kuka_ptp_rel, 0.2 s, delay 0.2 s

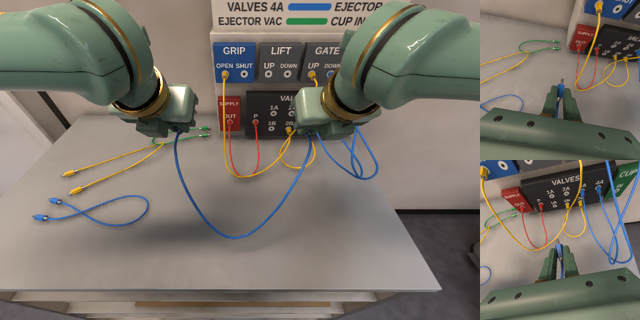R joints 115 42 -86 128 105 -107 115, 499 -133 1050, 57 5 -82, 9 -100 0, 13. L joints 121 39 -92 126 105 -102 115, 502 118 1054, 58 -6 -81, -10 -100 0, 13. Torso joints 253. Base. Head 0 46. Camera 183 0 1288, 69 0 -72, 0 -100 0

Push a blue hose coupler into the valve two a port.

R: PTP_REL {A1 -1.06, A2 -1.09, A3 0.73, A4 -7.73, A5 -1.13, A6 0.89, A7 -5.44}
R: GRIP(0.0)
L: PTP_REL {A1 -0.34, A2 -2.68, A3 0.43, A4 -4.53, A5 -0.09, A6 0.36, A7 -2.02}
L: GRIP(0.5)
